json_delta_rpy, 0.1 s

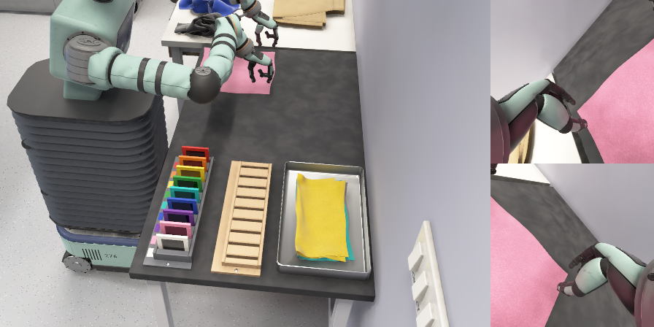R 548 24 43, 0 0 -100, 100 -1 0, 20, tips 12 16 105, 13 62 106, 5 36 63. L 554 236 44, 0 0 -100, -100 1 0, 21, tips 12 -16 105, 12 -62 106, 5 -37 62. Base. Camera 621 -1311 973, -7 71 -70, 100 9 0

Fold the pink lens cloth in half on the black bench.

{"right": {"position": {"x": 0.1, "y": 0.4, "z": -6.9}}, "left": {"position": {"x": 0.1, "y": -0.2, "z": -6.8}}}
